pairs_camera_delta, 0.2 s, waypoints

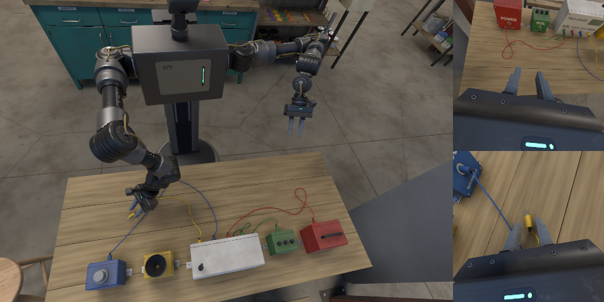R -394 259 955, -60 71 37, -62 -70 34, 31. L 299 -78 977, -9 97 23, -99 -7 -10, 31. Camera 1020, 12 -52 -85

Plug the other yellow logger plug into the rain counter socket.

R: position x=-8 y=+10 z=+7 rotation rx=+0.0 ry=-0.1 rz=-0.4 | L: position x=+0 y=+0 z=+0
